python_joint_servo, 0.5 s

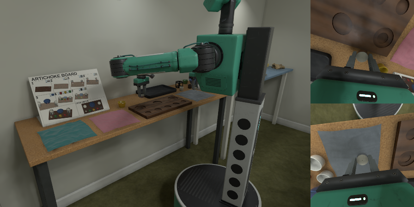R joints 79 78 -100 142 72 -80 78, 338 -316 88, -1 -1 -100, 21 98 -1, 37. L joints 82 27 -94 97 82 -83 63, 573 72 87, 0 0 -100, 15 99 0, 37. Torso joints 632. Base. Camera -270 1142 523, 53 -77 -35, -83 -56 -1
right.servo_j([1.376, 1.358, -1.741, 2.478, 1.260, -1.393, 1.361])
right.gripper.move(0.037)
left.servo_j([1.436, 0.474, -1.648, 1.700, 1.434, -1.444, 1.093])
left.gripper.move(0.037)
torso.move(0.632)
base.move(0.000, 0.000, 0.000)

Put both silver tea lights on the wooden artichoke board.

right.servo_j([1.385, 0.983, -1.690, 2.333, 1.307, -1.450, 1.543])
right.gripper.move(0.033)
left.servo_j([1.439, 0.627, -1.671, 1.857, 1.420, -1.429, 1.101])
left.gripper.move(0.033)
